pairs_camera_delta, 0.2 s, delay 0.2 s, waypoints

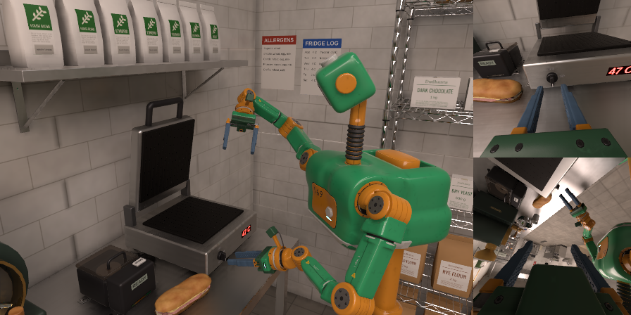R 7 -32 1130, -13 82 -56, 98 17 3, 80. L -4 316 1084, -82 16 55, 51 -25 82, 36. Camera 687, 0 -96 -29

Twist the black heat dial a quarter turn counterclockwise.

R: position x=+0 y=+0 z=+0 rotation rx=+0.0 ry=+0.0 rz=+0.1 | L: position x=-21 y=+0 z=+14 rotation rx=+0.3 ry=+0.3 rz=+0.5
